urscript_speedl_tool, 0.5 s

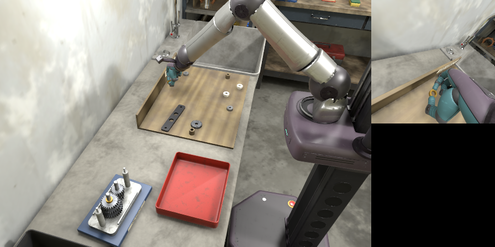R -63 770 1099, -17 98 -5, -25 0 97, 7, tips 18 31 107, 18 61 108, 7 44 68, -10 41 60, -21 40 54. Base. Camera 1697, 1 68 73, 100 -1 0

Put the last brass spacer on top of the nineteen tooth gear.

speedl(in_tool([0.116, -0.182, -0.061, 0.09, 0.00, -0.57]), a=5)
rq_move(245)
set_thumb([0.000, 0.000, 0.000])
set_index([0.000, 0.000, 0.000])
set_middle([0.000, 0.000, 0.000])
set_ring([0.000, 0.000, 0.000])
set_little([0.000, 0.000, 0.000])
set_base([0.000, 0.000, 0.000])
